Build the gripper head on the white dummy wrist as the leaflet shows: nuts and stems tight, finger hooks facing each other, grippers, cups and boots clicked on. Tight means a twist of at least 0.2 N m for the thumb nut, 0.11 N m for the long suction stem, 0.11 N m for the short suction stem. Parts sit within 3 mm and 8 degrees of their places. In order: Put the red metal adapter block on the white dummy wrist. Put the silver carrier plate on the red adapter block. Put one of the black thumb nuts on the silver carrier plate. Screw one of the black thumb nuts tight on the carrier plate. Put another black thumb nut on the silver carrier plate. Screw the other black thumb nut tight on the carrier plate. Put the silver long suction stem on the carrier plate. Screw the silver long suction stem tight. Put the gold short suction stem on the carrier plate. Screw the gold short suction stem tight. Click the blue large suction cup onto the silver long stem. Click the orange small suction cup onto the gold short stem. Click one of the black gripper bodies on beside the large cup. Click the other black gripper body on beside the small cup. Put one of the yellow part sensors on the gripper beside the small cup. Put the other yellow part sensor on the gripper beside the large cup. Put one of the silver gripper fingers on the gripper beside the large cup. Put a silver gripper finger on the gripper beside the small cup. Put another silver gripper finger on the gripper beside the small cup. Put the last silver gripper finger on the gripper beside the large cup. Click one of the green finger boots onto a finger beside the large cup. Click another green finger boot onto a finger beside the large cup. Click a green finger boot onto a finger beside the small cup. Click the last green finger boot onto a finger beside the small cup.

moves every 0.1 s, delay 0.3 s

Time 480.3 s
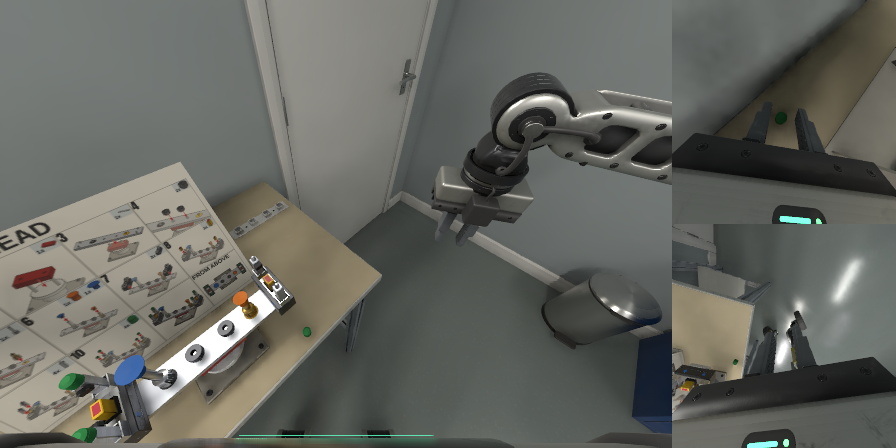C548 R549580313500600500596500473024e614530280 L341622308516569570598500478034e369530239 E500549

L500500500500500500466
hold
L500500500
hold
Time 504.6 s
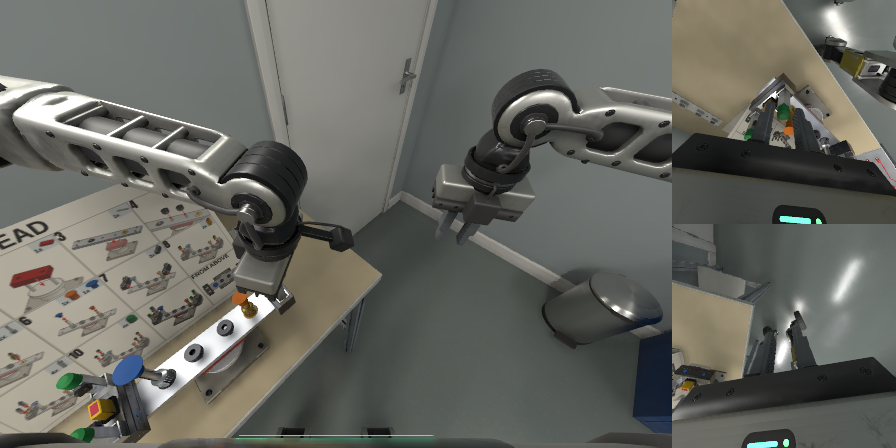C548 R549579313500600500596500473024e614529280 L474586295483598503480500402027e413521304 E500549

L469461491499500494540
L466462490498501493540
L465463491498501493540
L467465491498500493535
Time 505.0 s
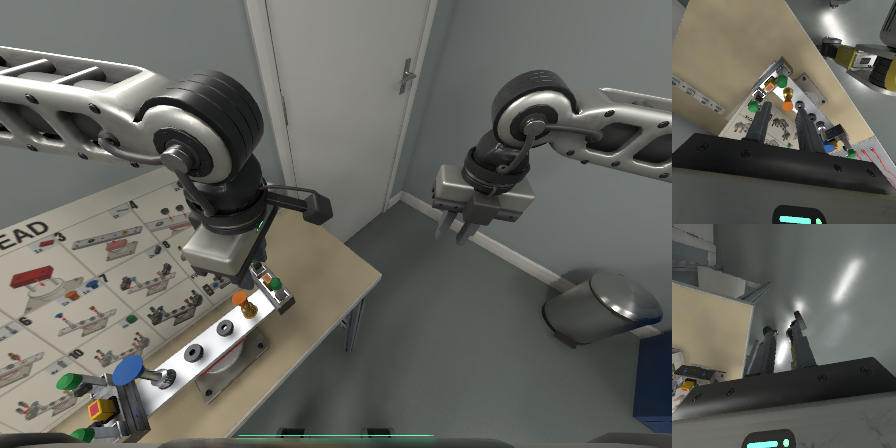C548 R549579313500600500596500473024e614530280 L467571294487599503480500402050e405514298 E500549

L473472493498500495500
L481480495499500497500
L490489498
hold
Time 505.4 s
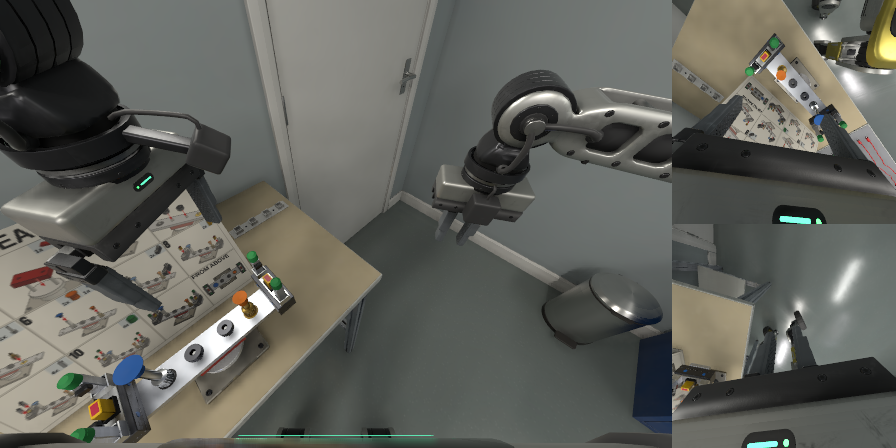C548 R550579313500600500596500473024e614530280 L453555290498600501479501402110e385512280 E500549

hold
hold
hold
hold
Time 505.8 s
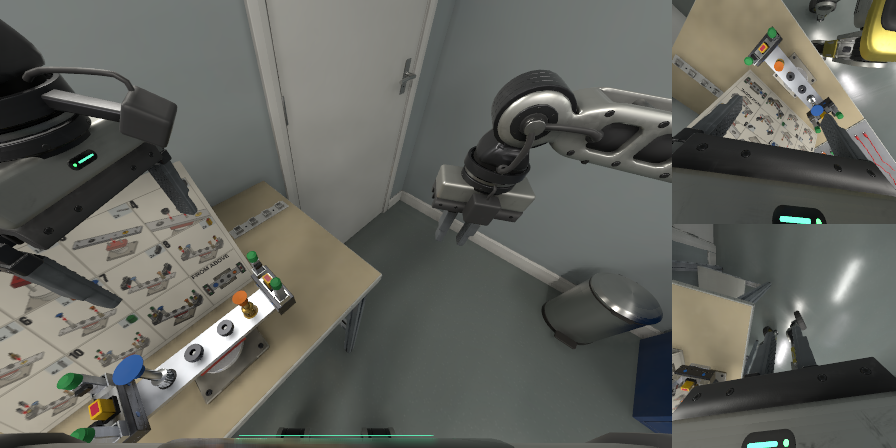C548 R550579313500600500596500473024e614530280 L449551289500600501479501402110e380513273 E500549

hold
hold
hold
hold
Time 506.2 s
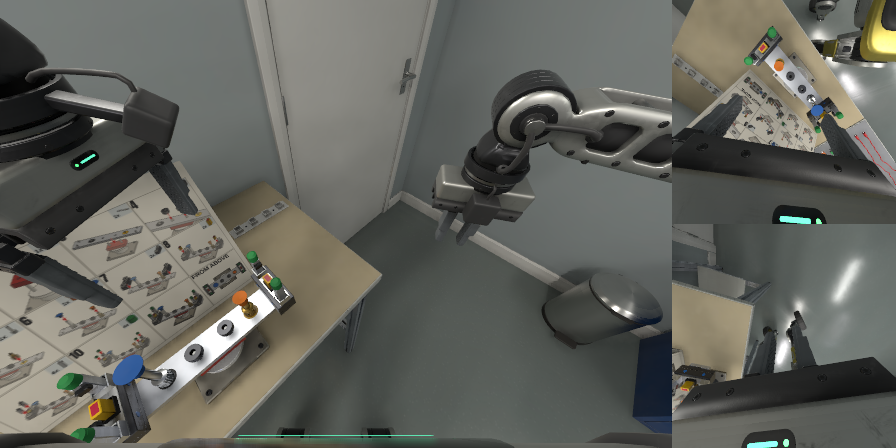C548 R549579313500600500596500473024e614530280 L449552289500600500479500402110e380513273 E500549

hold
hold
hold
hold
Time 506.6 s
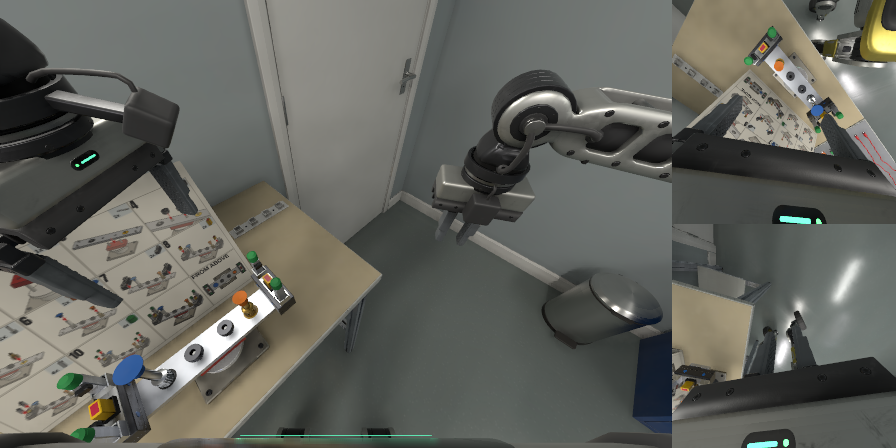C548 R549579313500600500596500473024e614530280 L449552289500600500479500402110e380513273 E500549

done
